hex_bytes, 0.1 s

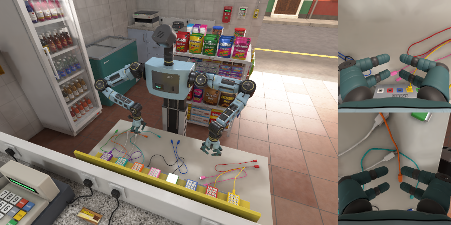R -231 962 1019, 0 100 0, 50 0 87, 21, tips 19 -18 109, 19 18 109, -19 18 109, -19 -18 109. L 269 917 764, -1 100 0, 92 0 -39, 16, tips 19 16 109, 19 -16 109, -19 -16 109, -19 16 109. Base. Camera 1013, 0 61 80, 100 0 0

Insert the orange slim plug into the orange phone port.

7E980F868800800800D0C800800800800800800800800800800800800800800800800800800DBB800800800800800800800800800800800800800800800
